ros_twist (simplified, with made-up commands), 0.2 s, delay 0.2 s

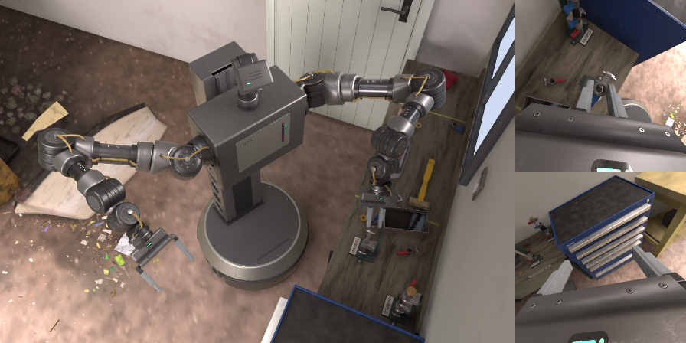R 353 -467 334, 83 20 -53, 20 -98 -6, 110. L 535 148 215, 39 -33 -86, -65 -76 0, 24. Base. Camera 891 -504 1560, -46 29 -84, 57 82 -4

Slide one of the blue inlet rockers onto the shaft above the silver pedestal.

right_twist: {linear: {x: 0.000, y: 0.000, z: 0.000}, angular: {x: 0.00, y: 0.00, z: 0.00}}
right_gripper: {position: 0.110}
left_twist: {linear: {x: 0.000, y: 0.000, z: -0.113}, angular: {x: 0.00, y: 0.00, z: 0.00}}
left_gripper: {position: 0.018}
cmd_vel: {linear: {x: 0.000, y: 0.000}, angular: {z: 0.00}}
